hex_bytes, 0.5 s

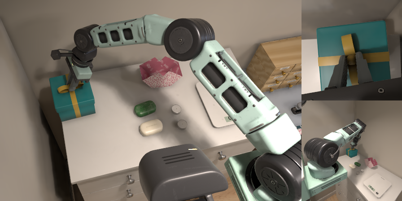R -221 892 620, -37 91 -18, -44 0 90, 17. Camera 1016, 6 84 54, 100 -7 0

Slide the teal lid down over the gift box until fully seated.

7EB800825800800800E96
